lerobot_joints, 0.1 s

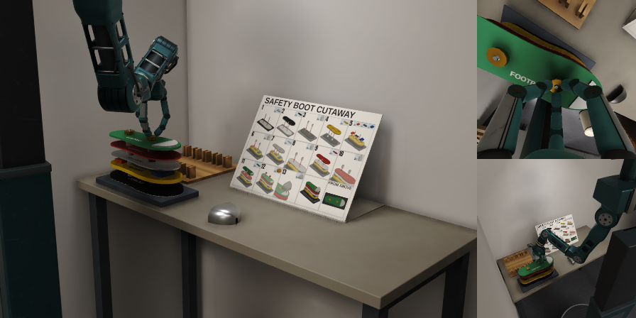R joints -40 13 101 34 -92 126, 348 299 248, 0 -1 -100, 20 -98 1, 15, tips 0 -16 153, 15 9 154, -12 7 152. Torso joints 838. Base. Camera -418 -1321 662, 53 80 -27, 84 -55 0
{"j1.pos": -39.6, "j2.pos": 12.9, "j3.pos": 100.6, "j4.pos": 34.1, "j5.pos": -91.9, "j6.pos": 126.0, "grip.pos": 10, "thumb_x.pos": 0.0, "thumb_y.pos": -16.4, "thumb_z.pos": 152.6, "index_x.pos": 14.8, "index_y.pos": 8.5, "index_z.pos": 154.2, "middle_x.pos": -12.1, "middle_y.pos": 7.0, "middle_z.pos": 152.1, "t1.pos": 838.3, "forward.pos": 0.0, "left.pos": 0.0, "turn_left.pos": 0.0}

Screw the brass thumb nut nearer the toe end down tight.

{"j1.pos": -38.3, "j2.pos": 18.6, "j3.pos": 91.9, "j4.pos": 41.9, "j5.pos": -106.8, "j6.pos": 102.4, "grip.pos": 10, "thumb_x.pos": 0.0, "thumb_y.pos": -15.4, "thumb_z.pos": 152.6, "index_x.pos": 14.4, "index_y.pos": 8.3, "index_z.pos": 152.9, "middle_x.pos": -13.3, "middle_y.pos": 8.1, "middle_z.pos": 152.4, "t1.pos": 838.5, "forward.pos": 0.0, "left.pos": 0.0, "turn_left.pos": 0.0}
